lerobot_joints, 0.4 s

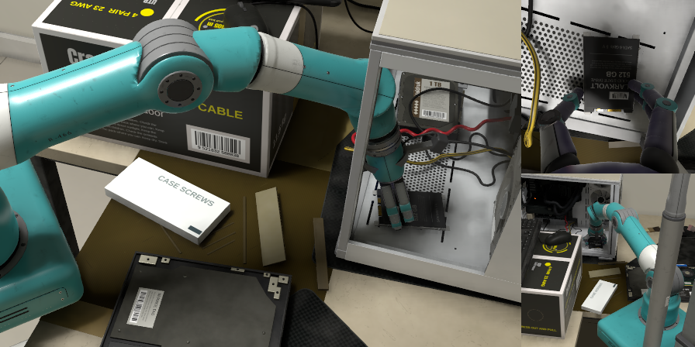R joints 12 68 48 -25 53 97, 647 -162 48, 28 -20 -94, -47 -88 5, 63, tips 0 -40 122, 10 32 123, -10 41 123. Torso joints 451. Camera 108 -675 846, 34 60 -72, 88 -48 2
{"j1.pos": 12.5, "j2.pos": 67.7, "j3.pos": 48.3, "j4.pos": -25.1, "j5.pos": 53.2, "j6.pos": 97.3, "grip.pos": 59, "thumb_x.pos": 0.0, "thumb_y.pos": -40.3, "thumb_z.pos": 122.4, "index_x.pos": 9.7, "index_y.pos": 32.2, "index_z.pos": 122.6, "middle_x.pos": -9.7, "middle_y.pos": 41.4, "middle_z.pos": 123.5, "t1.pos": 451.4}

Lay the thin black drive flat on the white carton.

{"j1.pos": 10.4, "j2.pos": 68.7, "j3.pos": 47.2, "j4.pos": -29.1, "j5.pos": 55.5, "j6.pos": 106.7, "grip.pos": 60, "thumb_x.pos": 0.0, "thumb_y.pos": -41.0, "thumb_z.pos": 122.6, "index_x.pos": 9.7, "index_y.pos": 34.6, "index_z.pos": 123.2, "middle_x.pos": -9.7, "middle_y.pos": 38.4, "middle_z.pos": 123.8, "t1.pos": 451.1}
